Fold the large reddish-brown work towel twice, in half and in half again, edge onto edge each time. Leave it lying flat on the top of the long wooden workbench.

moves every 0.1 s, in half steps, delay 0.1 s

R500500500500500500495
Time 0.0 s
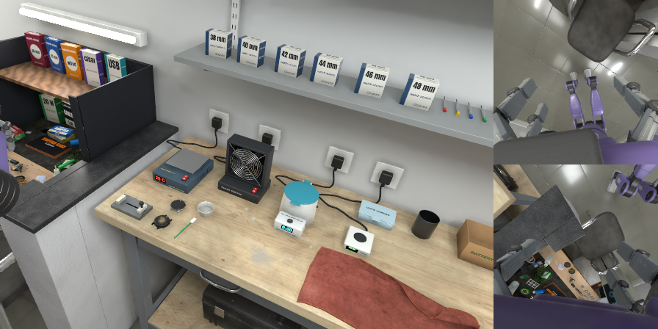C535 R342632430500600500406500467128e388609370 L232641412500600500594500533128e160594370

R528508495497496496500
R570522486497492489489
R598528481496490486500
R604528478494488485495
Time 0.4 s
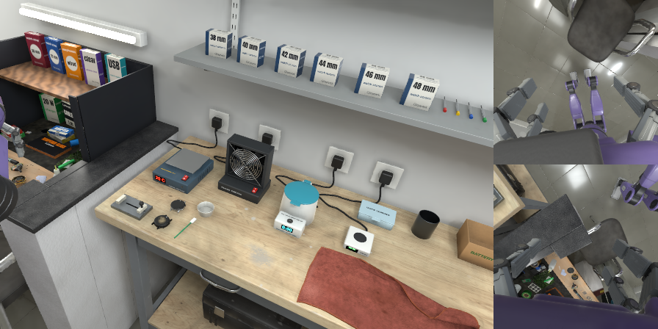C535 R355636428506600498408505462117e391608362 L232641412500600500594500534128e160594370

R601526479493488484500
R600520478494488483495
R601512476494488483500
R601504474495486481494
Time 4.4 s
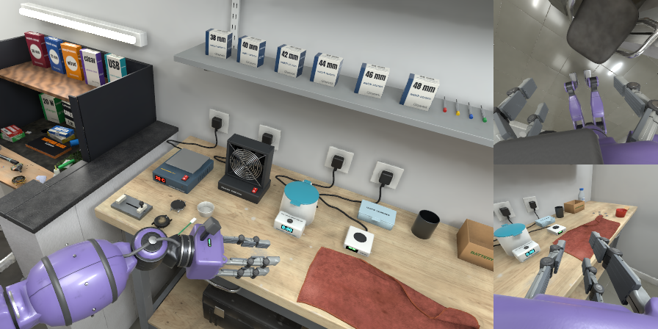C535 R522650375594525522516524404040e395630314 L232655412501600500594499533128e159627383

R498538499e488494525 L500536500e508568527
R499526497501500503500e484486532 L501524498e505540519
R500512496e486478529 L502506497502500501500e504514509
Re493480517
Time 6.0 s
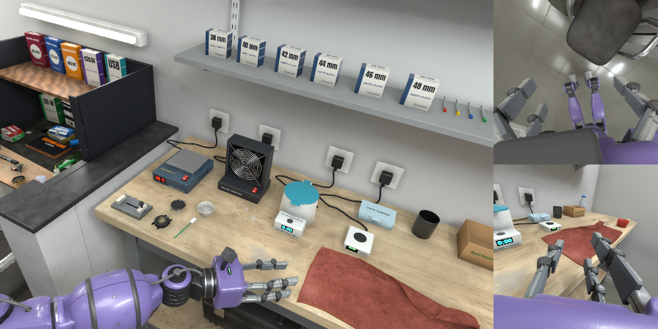C535 R537667376597509523523509403046e399654330 L232660412500600501594499533128e160637387

R504508500497502496503
R498498499500500500500
hold
hold
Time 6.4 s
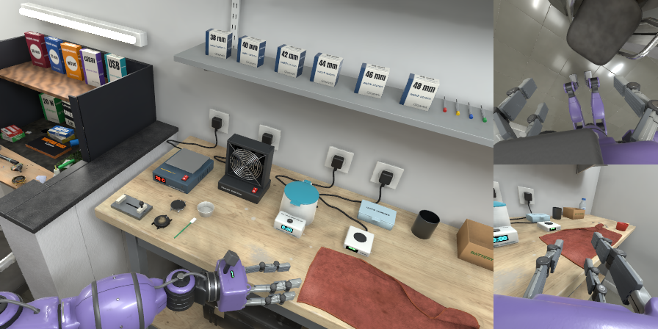C535 R539668376597507523523507403049e399659334 L232660412500600500594499533128e160637387

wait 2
R500500500
hold
Re501490503
hold
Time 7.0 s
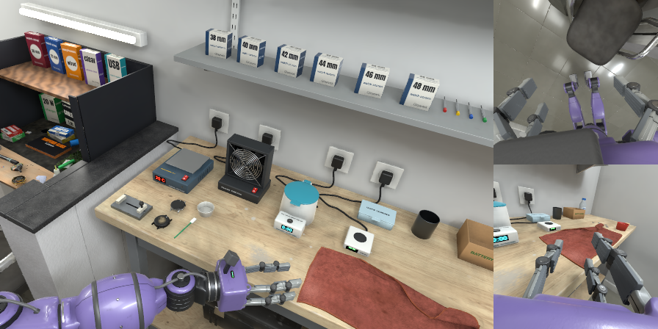C535 R539668376597507523523507403049e399659334 L232660412500600500594500533128e160637387

R500500500e500488504
R506504501499500497500e503502520
R516508504497500494500
R518506508497498494500
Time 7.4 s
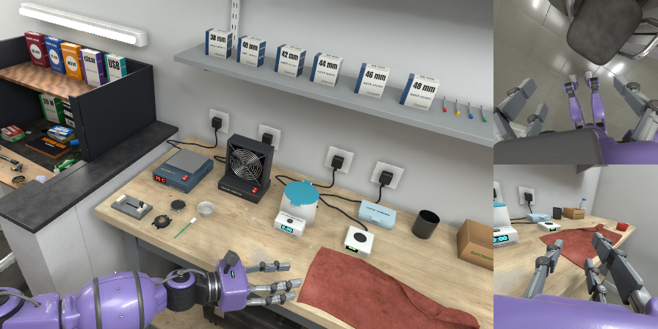C535 R540668376597505524523506403049e399660340 L232660412500600500594499533128e160637387

R511512504498498495500
R504524497498500499500e495522550
R500526496e498512529
R500514500e498504512
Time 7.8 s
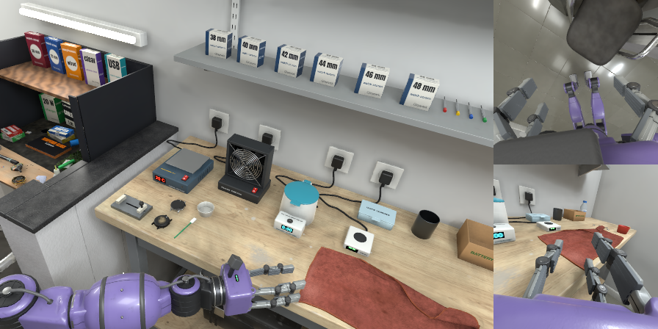C535 R542672377597504525524504403049e398666351 L232660412500600500594499533128e160637387

Re500502504
hold
hold
hold
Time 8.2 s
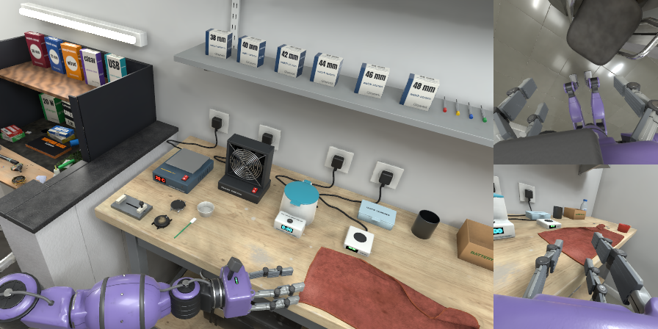C535 R542673377597503524524503403049e398666351 L232660412500600500594500533128e160637387

R500504500
R500506500
R501506498
R501502498500500500500
R500488504501500498500e503498479
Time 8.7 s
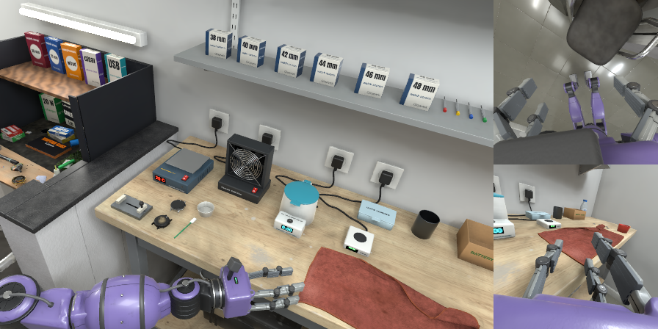C535 R542673377597503524524503403049e398667350 L231660412500600500594499533128e160637387

R494496506
R486506508e505478438 Le499500502
R479512504501500503500e504462436
R475510507e499458444
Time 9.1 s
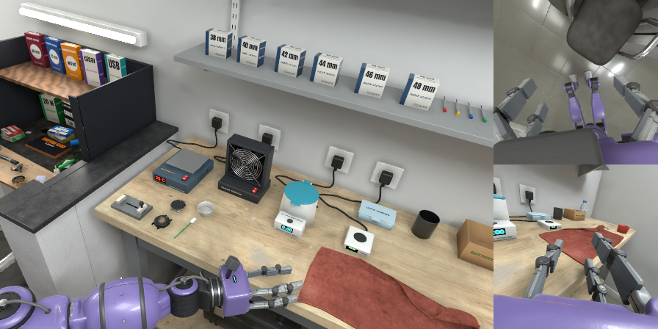C535 R540673378597502524524503403049e399663338 L232660412500600500594500533128e160637388

R475508504e498464458
R474504510e498472462
R472504514e496476466
R470504517501500503500e497474473
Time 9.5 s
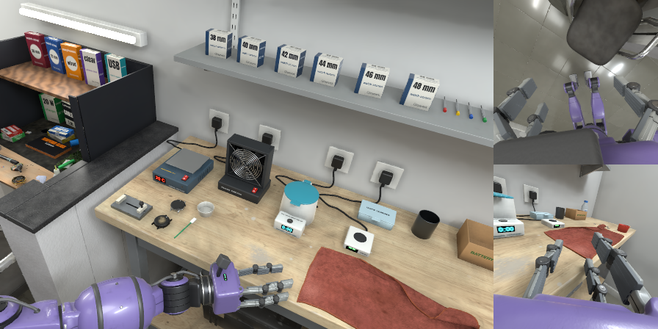C535 R534674379597502524524503403049e399657329 L232660412500600500594500533128e161637388

R471502518
R483492514499498506500
R495480509500498509496
R503474506505500512500
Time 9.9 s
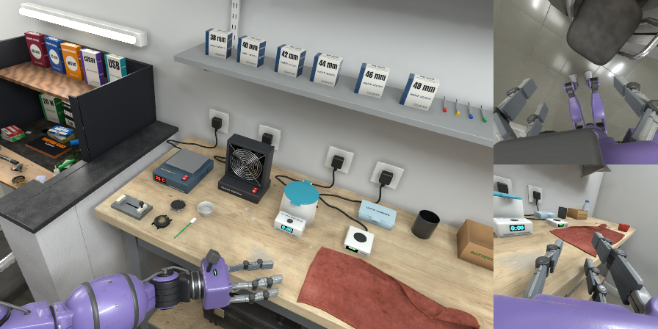C535 R529673382597505524524503403049e398650327 L232660412500600500594500533128e161637388

R508478507508502514491
R518484517514504517500
R523486524516504516500
R513488521510502510500
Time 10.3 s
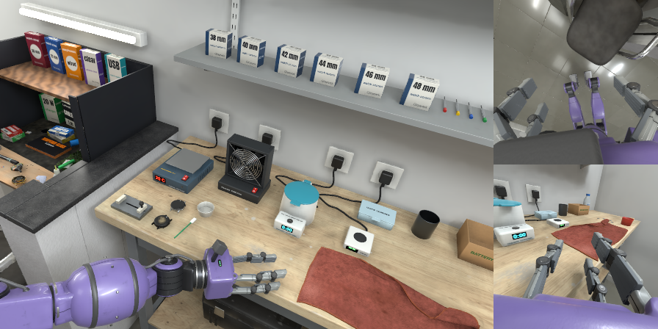C535 R532669384596513523522513403040e398643337 L232660412500600500594500533128e160637388

hold
R500498500
hold
hold
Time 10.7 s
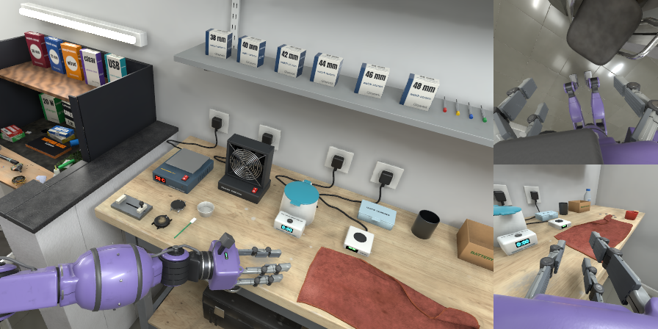C535 R533667386596516523520517404040e398642340 L232660412500600500594499533128e160637388

hold
hold
R514504478495500493505
R525508459488498484510
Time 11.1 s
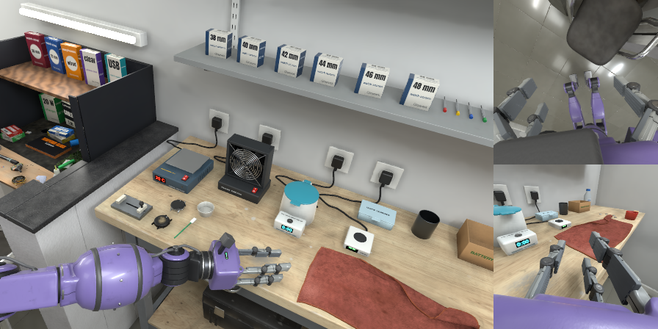C535 R534667385596514523521515403040e398645339 L232660412500600500594499533128e161637388

R526510457486496481500
R522510469487496481500
R513508482491500488500
Re499502506
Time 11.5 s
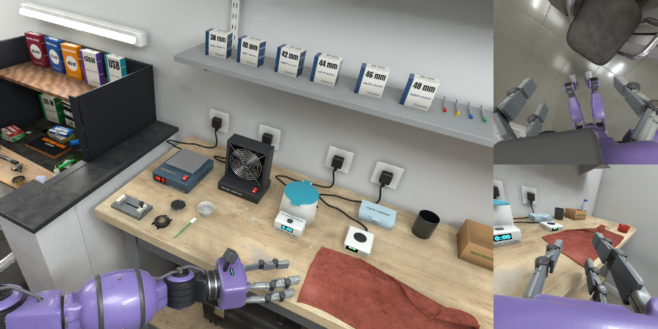C535 R539670378597505524524504403050e399657337 L232660412500600500594499533128e160637388

Re500482509
Re500484509
R500502500e499482511
Re498480515
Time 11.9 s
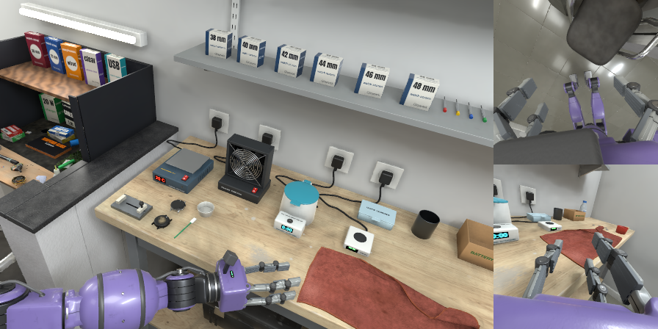C535 R539670378597504524524502403050e399655339 L232660412500600500594500533128e161637388

Re497482517
Re499484518
R501500498500500500503e499488518
R505502498499500497500e500510516
